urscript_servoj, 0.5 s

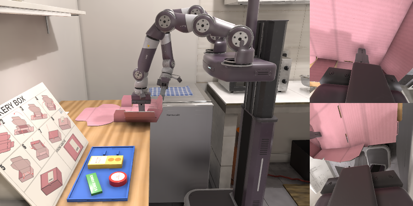R joints 16 47 36 105 -66 -32 54, 374 -167 933, 22 44 -87, -4 -89 -46, 0. L joints -16 71 1 87 0 21 -77, 485 66 915, 0 0 -100, -100 6 0, 0. Torso joints 884. Base. Camera 430 1230 1378, -1 -95 -32, -100 2 -1
servoj([0.2785, 0.8162, 0.6303, 1.8331, -1.1581, -0.5557, 0.9412]) # right
rq_move(255) # right
servoj([-0.2802, 1.2322, 0.0130, 1.5229, 0.0009, 0.3751, -1.3524]) # left
rq_move(255) # left
set_torso([0.884])
set_base([0.000, 0.000, 0.0000])

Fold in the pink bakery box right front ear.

servoj([0.0448, 0.8213, 0.4071, 1.8651, -1.2685, -0.3694, 1.3089]) # right
servoj([-0.2799, 1.2486, 0.0137, 1.5098, 0.0026, 0.3735, -1.3539]) # left
rq_move(241) # left
set_torso([0.883])
set_base([0.000, 0.000, 0.0002])
